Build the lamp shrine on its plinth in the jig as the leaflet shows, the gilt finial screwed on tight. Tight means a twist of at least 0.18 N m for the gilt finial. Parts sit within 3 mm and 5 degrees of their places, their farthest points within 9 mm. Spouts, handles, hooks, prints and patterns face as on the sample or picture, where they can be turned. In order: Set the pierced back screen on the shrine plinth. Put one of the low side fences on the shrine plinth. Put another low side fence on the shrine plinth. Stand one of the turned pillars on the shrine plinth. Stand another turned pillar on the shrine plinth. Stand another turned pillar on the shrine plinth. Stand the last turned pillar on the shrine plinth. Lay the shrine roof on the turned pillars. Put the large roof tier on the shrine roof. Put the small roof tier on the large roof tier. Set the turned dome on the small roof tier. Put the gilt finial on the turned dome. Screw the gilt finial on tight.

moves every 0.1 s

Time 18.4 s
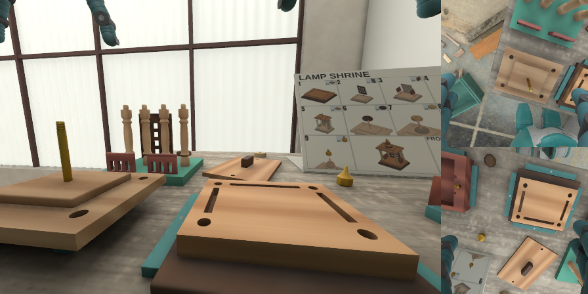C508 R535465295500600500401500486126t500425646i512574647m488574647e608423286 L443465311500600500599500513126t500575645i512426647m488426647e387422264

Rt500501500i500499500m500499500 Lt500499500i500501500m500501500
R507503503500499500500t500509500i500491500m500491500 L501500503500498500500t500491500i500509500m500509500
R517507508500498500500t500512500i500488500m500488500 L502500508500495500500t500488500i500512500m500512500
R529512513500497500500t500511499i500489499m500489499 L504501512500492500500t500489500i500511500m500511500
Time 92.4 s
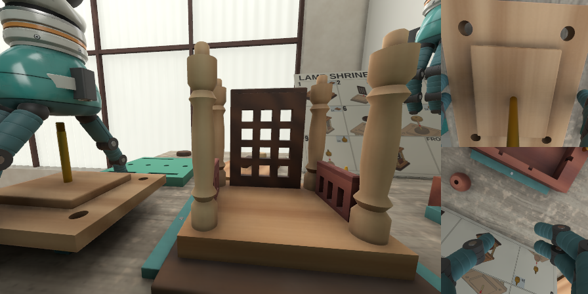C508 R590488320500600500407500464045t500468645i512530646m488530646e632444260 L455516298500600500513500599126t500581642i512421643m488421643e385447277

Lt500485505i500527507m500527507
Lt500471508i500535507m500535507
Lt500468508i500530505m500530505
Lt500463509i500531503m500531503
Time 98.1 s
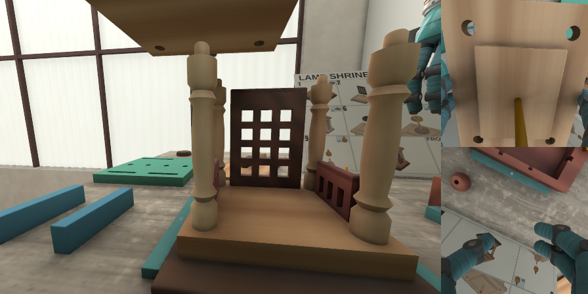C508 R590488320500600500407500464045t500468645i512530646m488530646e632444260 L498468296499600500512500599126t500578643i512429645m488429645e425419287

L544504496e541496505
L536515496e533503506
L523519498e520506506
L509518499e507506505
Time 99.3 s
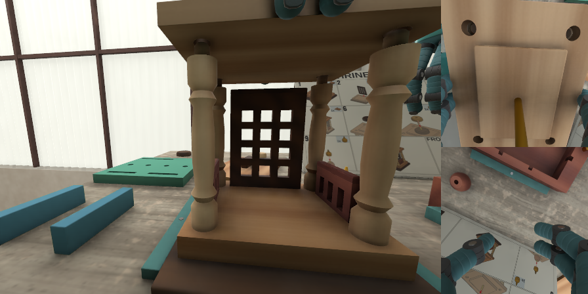C508 R590488320500600500407500464045t500468645i512530646m488530646e632444260 L514479294500600501512499599126t500579643i512429645m488429645e440422291

L500504500
hold
hold
hold
L500501500
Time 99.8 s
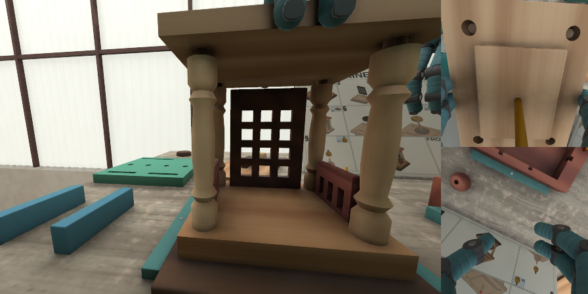C508 R590488320500600500407500464045t500468645i512530646m488530646e632444260 L514480294499600501512499599126t500579643i512429645m488429645e440422291

L500503500
L500504500
L500504500
hold
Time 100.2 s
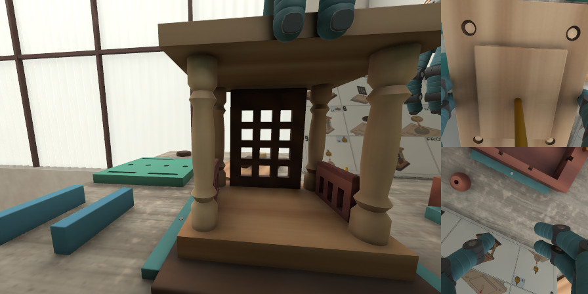C508 R590488320500600500407500464045t500468645i512530646m488530646e632444260 L514482294499600501512499599126t500579643i512429645m488429645e440423292

hold
L500499500t500468508i500522504m500523504
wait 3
L500500500t500473508i500519504m500519504
L500501500t500489504i500508502m500508502
Lt500501500i500499500m500499500
L500500500499499500500t500502499i500498500m500498500
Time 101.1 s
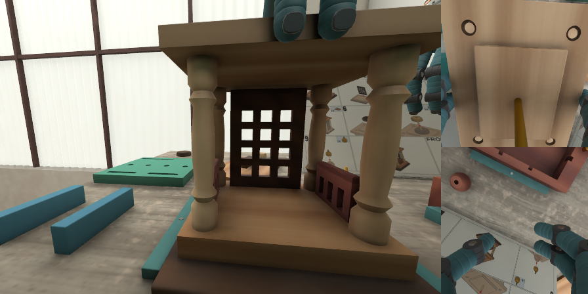C508 R590488320500600500407500464045t500468645i512530646m488530646e632444260 L514482294500600501512499599126t500581643i512428645m488428645e440423292

Lt500502499i500497500m500497500
L500499500t500503498i500497500m500497500
L500495500t500507495i500490496m500490496
L500490500t500504497i500492496m500492496
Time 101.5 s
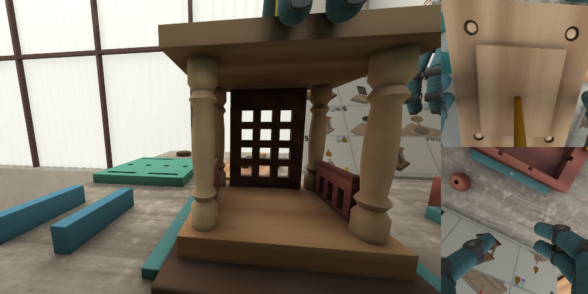C508 R590488320500600500407500464045t500468645i512530646m488530646e632444260 L514480294500600500511500599126t500586639i512421643m488421643e440423292

L500485500t500499500i500495497m500495497
L500482499
L500485500
L500491500t500499501
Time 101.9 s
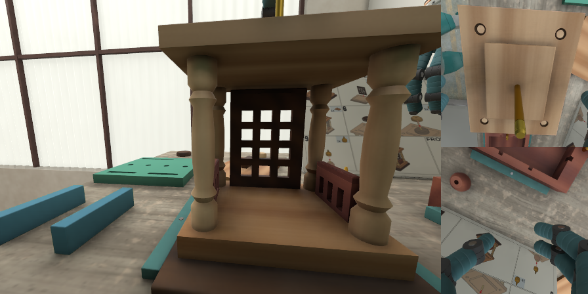C508 R590488320500600500407500464045t500468645i512530646m488530646e632444260 L514474294500600500511500599126t500583640i512418641m488418641e440420290

L500496500i500500501m500500501
hold
hold
hold
L492491501t500496502i500506503m500506503
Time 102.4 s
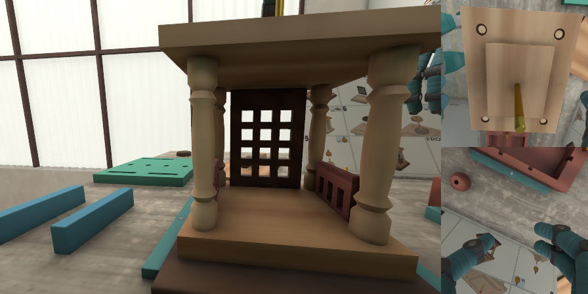C508 R590488320500600500407500464045t500468645i512530646m488530646e632444260 L514473294500600500511500599126t500583641i512418642m488418642e440420290

L482484501t500488505i500514505m500514505
L467491502i500514504
L454503503m500510502
L447510504t500496501i500512500m500513500
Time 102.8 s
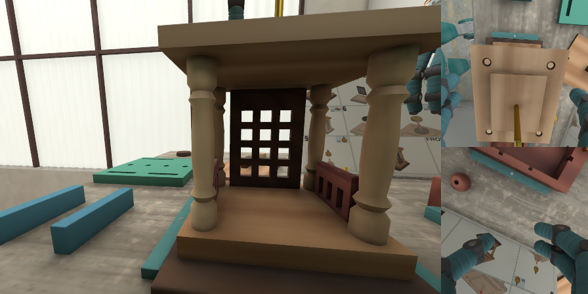C508 R590488320500600500407500464045t500468645i512530646m488530646e632444260 L501470295500600501511500599123t500572645i512432647m488431647e427420288

L446513504t500497500i500512500m500512500
L448515504t500493500i500511500m500511500e451512486
L448516504t500490500i500512500m500511500
L449517504t500490500i500512500m500512500
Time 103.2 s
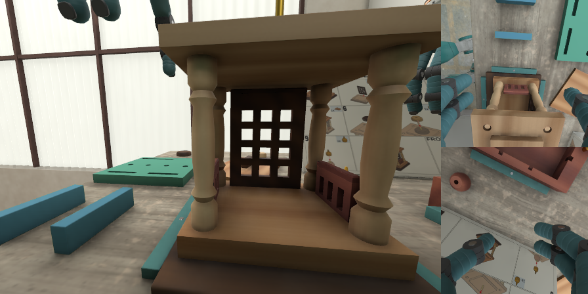C508 R590488320500600500407500464045t500468645i512530646m488530646e632444260 L477477297500600500511500599101t500564646i512446647m488446647e404426282

L449518504t500491500i500512500m500511500
L450519505t500491500i500505500m500505500
L450521504t500491500i500505500m500505500
L451522504t500490500i500504500m500504500e466515469
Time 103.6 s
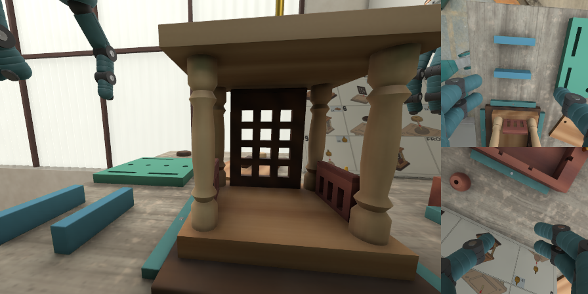C508 R590488320500600500407500464045t500468645i512530646m488530646e632444260 L455485298500600500511500599080t500553646i512456647m488456647e386434272

L451523504t500490500m500504500e469513466
L452523504t500498500i500503500m500503500
L452524505t500489499i500511499m500512499
L452524505t500498500i500501500m500501500
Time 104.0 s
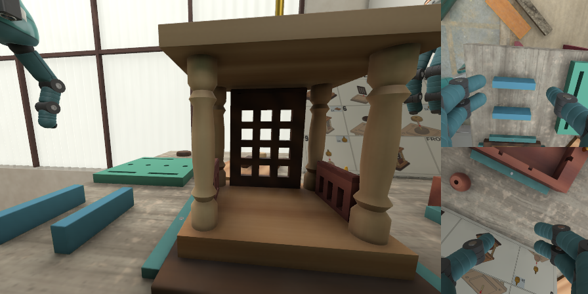C508 R590488320500600500407500464045t500468645i512530646m488530646e632444260 L433496300500600500511500599065t500544646i512462647m488462647e373441257

L452524505501499500500t500498500i500499500m500499500
L452524505t500501500i500495500m500495500
L452523506
L455522506
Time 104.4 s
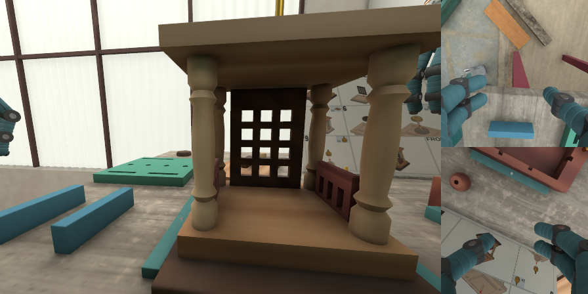C508 R590488320500600500407500464045t500468645i512530646m488530646e632444260 L412506303500600500511500599064t500542646i512460646m488461646e366446243

L459520505
L469516503
L480511502
L491505501
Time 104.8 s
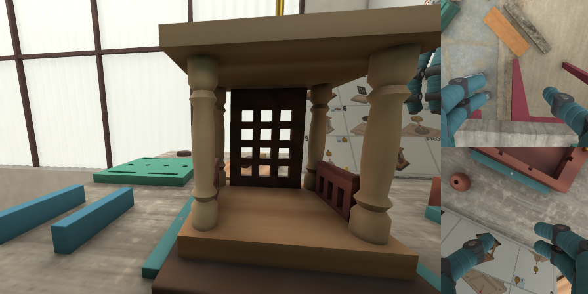C508 R590488320500600500407500464045t500468645i512530646m488530646e632444260 L398513304500600500511500599064t500541646i512460646m488460646e365447238

L497501501
hold
L501500500
R500499500 L501499500
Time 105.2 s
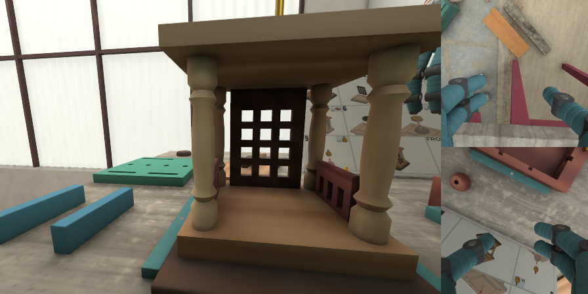C508 R590488320500600500407500464045t500468645i512530646m488530646e632444260 L397514304500600501511500599064t500541646i512460646m488460646e365447237

R500493500501500500500e500493498 L501494500e500496500
R500484500e500484497 L500485500e499492499
R500477499501500500500e499477497 L500477500501500500500e499488498
R500473499e499475498 L500473500e499487498
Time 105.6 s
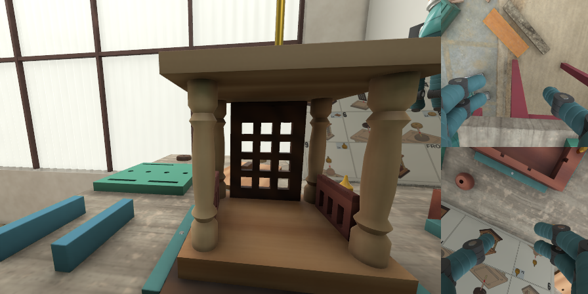C508 R590487319500600501407500464045t500468645i512530646m488530646e632443258 L397513304500600501511499599064t500541646i512460646m488460646e364449236

R500473500e499475499 L500473500e499487499
R500477500e499477499 L500477500e500489500
R500483500e499479499 L500483500e500492501
R500490501e499481500 L500491500e500497502
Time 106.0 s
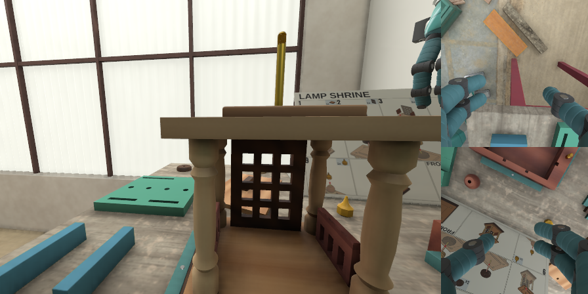C508 R590486318500600501407500464045t500468645i512530646m488530646e632443257 L397512303500600502511498599064t500541646i512460646m488460646e364454235

R500498502499500499500e500487501 L500499500499500500500e500502502
R500503501e501496502 L500503500
Re502506503
Re503513503
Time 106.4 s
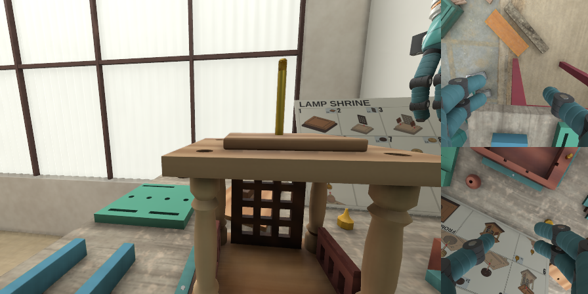C508 R590491318501600500407501464045t500468645i512530646m488530646e632445257 L397517302500600500511500599064t500541646i512460646m488460646e365460235

hold
hold
B500501495
B500503486
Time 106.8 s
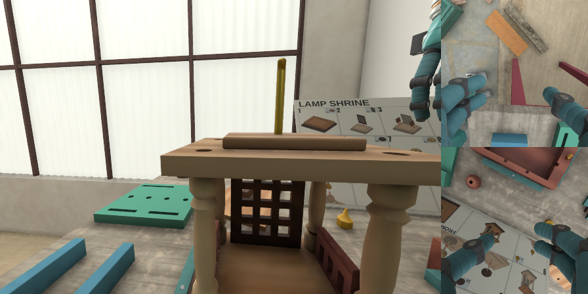C508 R590491318500600500407500464045t500468645i512530646m488530646e632448257 L397517302500600501511499599064t500541646i512460646m488460646e364459235

B501506475
B501508465
R499499500 B501509456
B501511448
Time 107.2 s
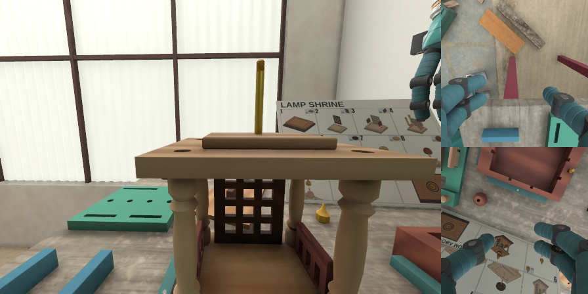C508 R590491318500600500407500464045t500468645i512530646m488530646e633448257 L398517302500600501511499599064t500541646i512460646m488460646e365459235

B502513441
B502514434
B502515429
B502516425
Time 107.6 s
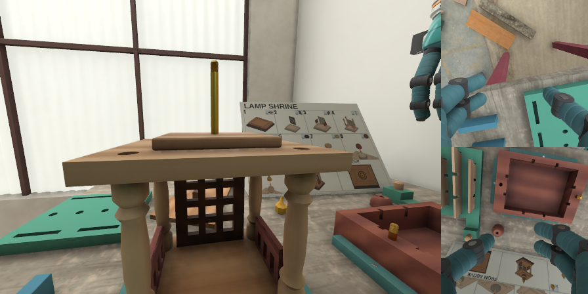C508 R590491318500600500407500464045t500468645i512530646m488530646e633448257 L398517302500600501511500599064t500541646i512460646m488460646e365459235

B503517423
B503517422
B503517422
B502516423
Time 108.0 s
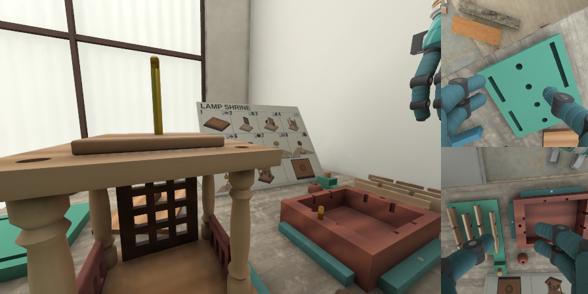C508 R590491318500600500407500464045t500468645i512530646m488530646e633448257 L398517302500600500511500599064t500541646i512460646m488460646e365459235

B502516426
B502515431
B502514436
B502512443
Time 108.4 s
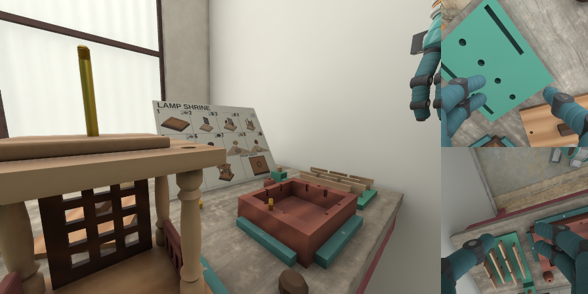C508 R590491318500600500407500464045t500468645i512530646m488530646e633447257 L398517302500600500511500599064t500541646i512460646m488460646e365459235

B502511450
B501509458
B500507468
B500504478
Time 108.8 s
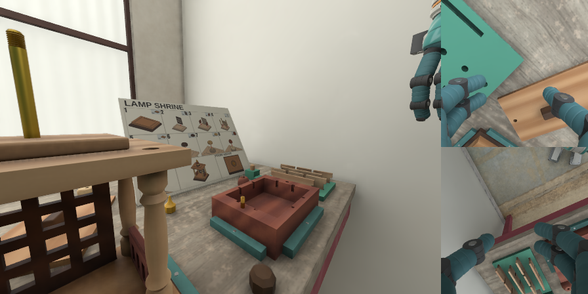C508 R590491318500600500407500464045t500468645i512530646m488530646e633447257 L398517302500600500511500599064t500541646i512460646m488460646e365459235

B500502488
hold
hold
hold
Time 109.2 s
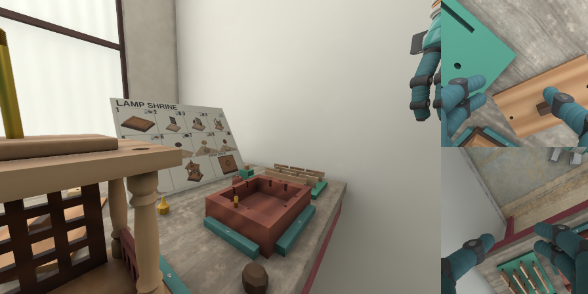C508 R590491318500600500407500464045t500468645i512530646m488530646e632448257 L397517302500600501511499599064t500541646i512460646m488460646e364459235

hold
hold
L487503502
L473506503
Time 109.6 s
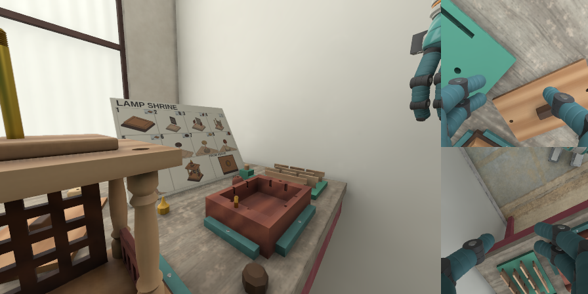C508 R590491318500600500407500464045t500468645i512530646m488530646e632448257 L394518302500600501511499599064t500541646i512460646m488460646e364459234

L461509505
L454511506
L451512506499501500500
L450513507
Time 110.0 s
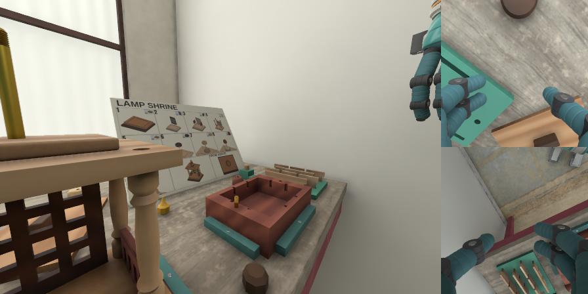C508 R590491318500600500407500464045t500468645i512530646m488530646e632448257 L373523305500600499511501599064t500541646i512460646m488460646e364460231

L450514507
L451515506500500501500
L455516505
L463517505500501501500
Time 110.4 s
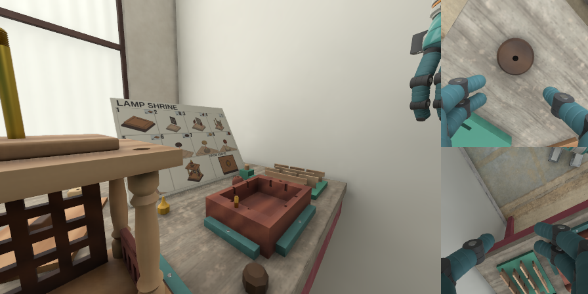C508 R590491318500600500407500464045t500468645i512530646m488530646e632448257 L355529307500600499512501599064t500541646i512460646m488460646e364464234

L475516504
L487514502
L496508501
hold
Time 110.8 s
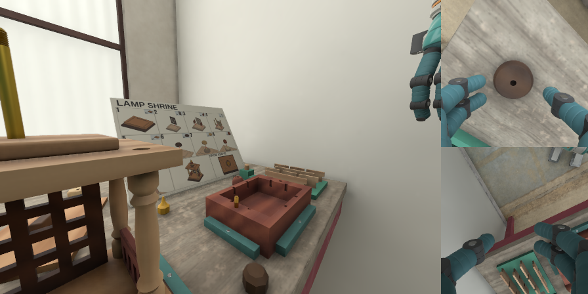C508 R590491318500600500407500464045t500468645i512530646m488530646e632448257 L348534308500600499512501599064t500541646i512460646m488460646e364468237

hold
L500509499
L500518499
L500519500
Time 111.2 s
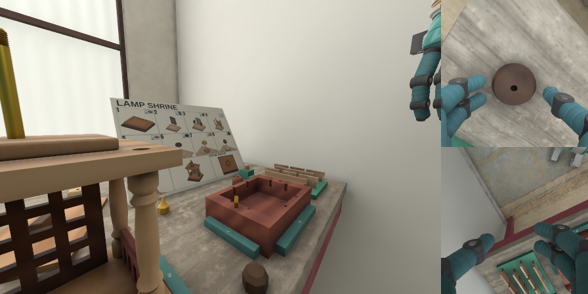C508 R590491318500600500407500464045t500468645i512530646m488530646e632448257 L348539308499600499512501599064t500542646i512460646m488460646e364469237

L500515500
L500508500
L500502500
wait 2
Lt500495500i500505500m500505500
hold
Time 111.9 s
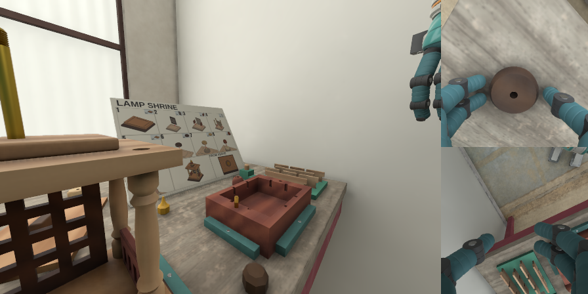C508 R590491318500600500407500464045t500468645i512530646m488530646e632448257 L348542308499600499512501599063t500541646i512461646m488460646e364471237

Lt500495500i500505500m500505500
Lt500495500i500505500m500505500
Lt500495500i500505500m500505500
Lt500495500i500505500m500505500
Lt500499500i500501500m500501500
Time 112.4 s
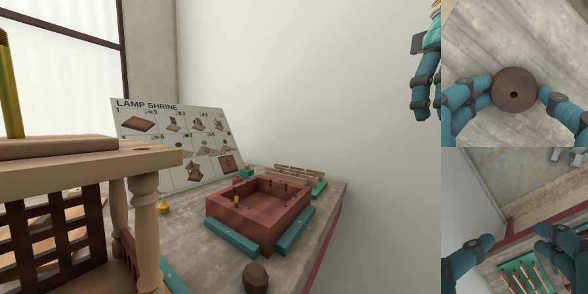C508 R590491318500600500407500464045t500468645i512530646m488530646e632448257 L348542308499600499512501599051t500535646i512467647m488467647e364471237

Lt500493498i500504499m500504499
Lt500486496i500509498m500509498
Lt500482495i500513497m500513497
L500499500
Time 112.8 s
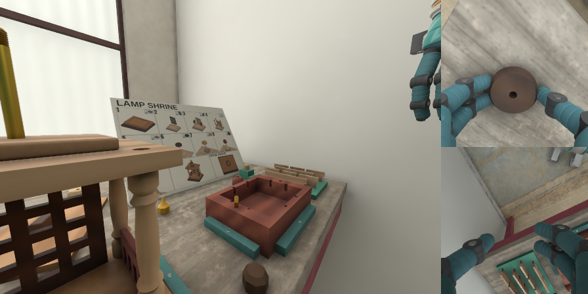C508 R590491318500600500407500464045t500468645i512530646m488530646e632448257 L348542308499600499512501599048t500533645i512467646m488467646e364471237

L500496500i500514497m500513497
L500488501
L501477500500499500500
L507467498500498500500
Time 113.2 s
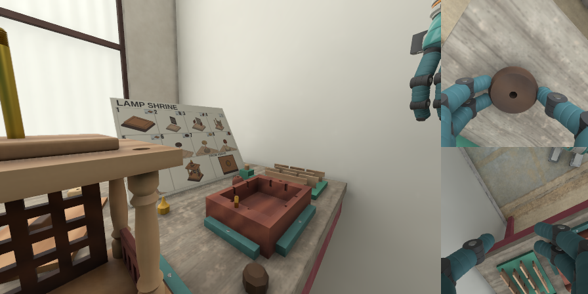C508 R590491318500600500407500464045t500468645i512530646m488530646e633448257 L348535308499600499511501599048t500533645i512467646m488468646e364469236

L518460496500496500500
L527457495500494500500
L534460493500492500500
L538465492500491500500
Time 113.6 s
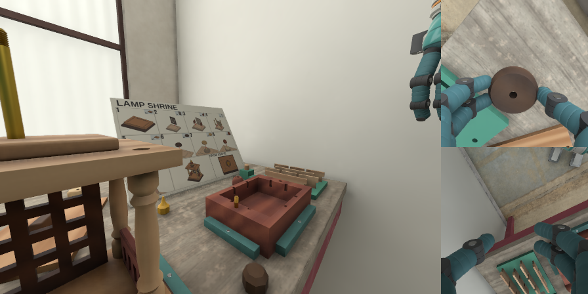C508 R590491318500600500407500464045t500468645i512530646m488530646e632448257 L361517306499600500501500600048t500533645i512467646m488468646e364460232

L540468491499490499500
L542469491499490499500
L543470492500490499500
L543472491500489499500e502490500
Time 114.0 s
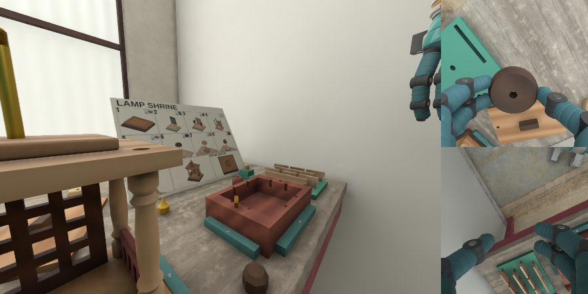C508 R590491318500600500407500464045t500468645i512530646m488530646e632448258 L380504302499600500486500599048t500533645i512467646m488468646e364455230

L544473491499489499500e503491506
L545473491499489500500e503496511
L545474491500490500500
L545475491500490499500
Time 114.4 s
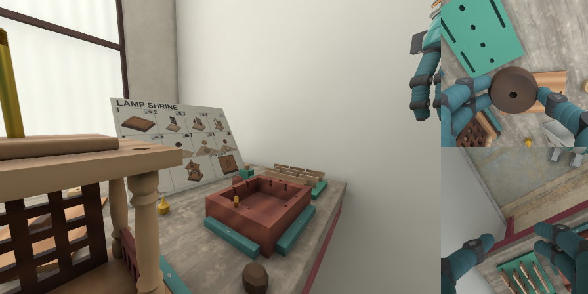C508 R590491318500600500407500464045t500468645i512530646m488530646e632448258 L399492297499600500470500595048t500533645i512467646m488468646e365453233

L545476490500489499500
L546478490500489500500
Re500500500 L548479490499489500500e511491527
L548480490499489499500e514484525
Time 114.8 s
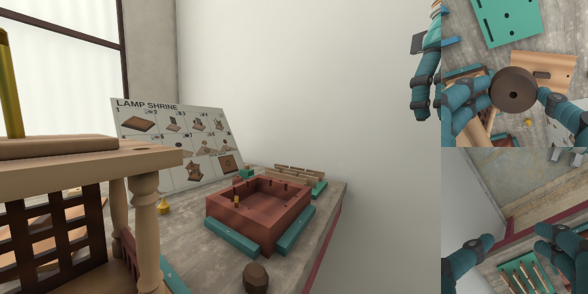C508 R590491318500600500407500464045t500468645i512530646m488530646e633448257 L420482293499600500455500589048t500533645i512467646m488468646e369451244

L548481490500489499500e517481524
L548483489500489499500e519478524
L549484488499490499500e521480526
L549485487500490500500e525482529
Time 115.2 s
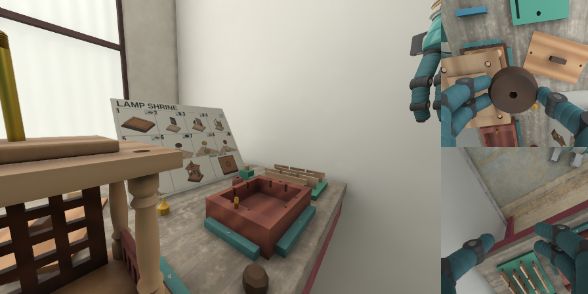C508 R590492318500600500407500464045t500468645i512530646m488530646e633448258 L442475288499600499442500581048t500533645i512467646m488468646e378442255

L549487486500489500500e529483530
L547490486500489499500e529483526
L544496487500490499500
L534504490500493499500
